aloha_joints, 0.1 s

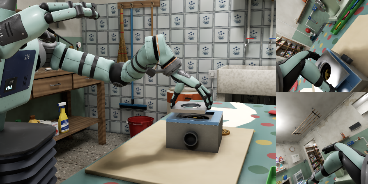R joints 16 39 58 125 -99 69 -154, 423 -399 353, 47 88 -3, 81 -42 42, 81, tips 13 -10 103, 18 89 104, 3 90 105. L joints 80 28 -41 87 69 -112 75, 643 45 133, 6 16 -98, -97 25 -2, 81, tips 13 14 101, 18 -94 101, 3 -94 103. Torso joints 146. Camera 581 -894 326, -10 98 -16, 100 10 -1
[1.405, 0.492, -0.724, 1.522, 1.203, -1.952, 1.303, 1.00, 0.013, 0.014, 0.101, 0.018, -0.094, 0.101, 0.003, -0.094, 0.103, 0.271, 0.687, 1.012, 2.175, -1.726, 1.206, -2.692, 1.00, 0.013, -0.010, 0.103, 0.018, 0.089, 0.104, 0.003, 0.090, 0.105, 0.146]

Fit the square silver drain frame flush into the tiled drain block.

[1.401, 0.513, -0.717, 1.482, 1.175, -1.892, 1.236, 1.00, 0.012, -0.002, 0.104, 0.017, -0.079, 0.105, 0.003, -0.088, 0.104, 0.271, 0.686, 1.013, 2.174, -1.725, 1.206, -2.694, 1.00, 0.013, -0.010, 0.103, 0.018, 0.089, 0.104, 0.003, 0.090, 0.105, 0.146]
